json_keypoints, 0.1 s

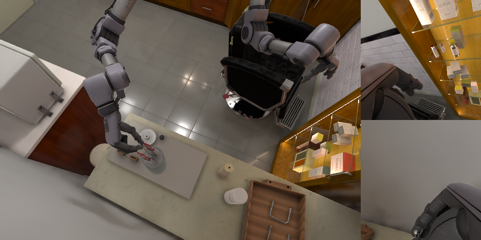R 607 -465 415, 45 59 -67, 80 -60 0, 0, tips 14 39 124, 21 54 125, 5 53 125, -12 43 55, -28 40 51. L 556 285 379, 11 -5 -99, -5 -100 5, 96, tips 15 12 123, 26 -105 124, 5 -106 125, -16 -106 122, -40 -102 103. Base. Camera 829 -397 1054, -37 13 -92, 33 94 0
{"right": {"points": [553.8, -536.0, 495.0, 599.3, -458.7, 414.6, 615.3, -470.8, 414.5], "thumb": [14.5, 38.6, 123.8], "index": [21.0, 53.8, 124.8], "middle": [5.0, 52.7, 125.0], "ring": [-11.8, 42.6, 55.4], "little": [-27.7, 39.9, 51.0]}, "left": {"points": [542.9, 291.3, 497.8, 553.8, 227.2, 381.4, 559.2, 343.0, 376.0], "thumb": [15.0, 12.0, 123.1], "index": [25.9, -105.4, 124.4], "middle": [5.0, -106.2, 125.3], "ring": [-16.1, -106.4, 121.7], "little": [-39.7, -102.0, 103.2]}, "base": [0.0, 0.0, 0.000]}

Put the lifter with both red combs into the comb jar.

{"right": {"points": [553.8, -531.0, 472.0, 598.9, -454.9, 390.4, 614.9, -466.9, 390.4], "thumb": [15.7, 48.1, 120.7], "index": [21.0, 49.4, 123.4], "middle": [5.0, 49.2, 123.5], "ring": [-11.5, 41.9, 56.0], "little": [-27.5, 40.0, 50.9]}, "left": {"points": [543.0, 291.3, 497.8, 553.9, 227.2, 381.5, 559.4, 343.0, 376.1]}, "base": [0.2, -0.1, 0.000]}
